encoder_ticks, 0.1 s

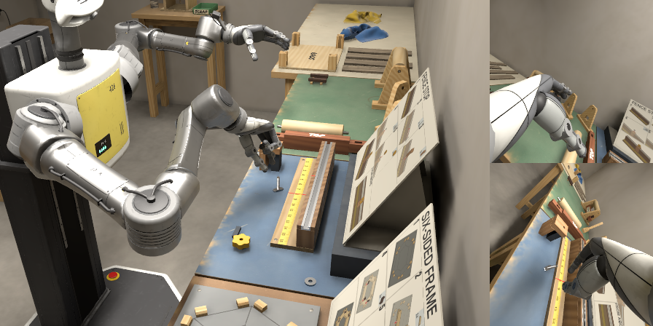R joints 71 42 -61 133 47 -75 24, 556 22 107, 42 -9 -90, 32 95 5, 10, tips 15 32 134, 17 69 136, 7 47 80, -11 44 71. L joints -57 74 53 139 29 -22 126, 461 479 264, 72 -59 -38, -68 -70 -22, 104, tips 9 10 133, 25 -112 135, 6 -113 135, -11 -113 131. Torso joints 578. Base. Camera 808 -1088 750, -24 84 -49, 97 26 -2
2852,2529,1349,3557,2578,1194,2325,10,15,32,134,17,69,136,7,47,80,-11,44,71,1404,2894,2649,3629,2383,1796,3485,104,9,10,133,25,-112,135,6,-113,135,-11,-113,131,578,0,0,2048

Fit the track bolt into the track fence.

2873,2470,1325,3537,2517,1096,2437,10,15,32,134,16,69,135,7,47,80,-11,43,71,1404,2894,2648,3629,2383,1796,3485,104,9,10,133,25,-112,135,6,-113,135,-11,-113,131,578,0,0,2048
